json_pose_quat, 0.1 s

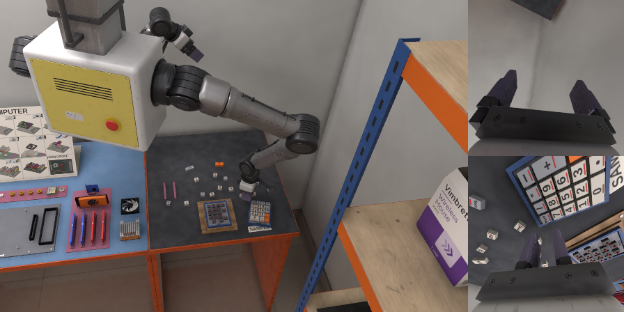R 222 -417 53, 0 0 -100, -99 11 0, 25. L 456 -118 517, 42 -53 -74, 78 62 -1, 94. Base. Camera -838 -524 1298, 71 12 -70, 23 -97 7
{"right": {"position": [0.222, -0.417, 0.053], "rotation": [0.001, -0.666, 0.746, 0.001], "gripper": 0.025}, "left": {"position": [0.456, -0.118, 0.517], "rotation": [0.325, 0.403, 0.840, -0.161], "gripper": 0.094}, "base": [0.000, 0.000, 0.000]}

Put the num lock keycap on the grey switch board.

{"right": {"position": [0.260, -0.451, 0.053], "rotation": [0.001, -0.796, 0.605, 0.001]}}
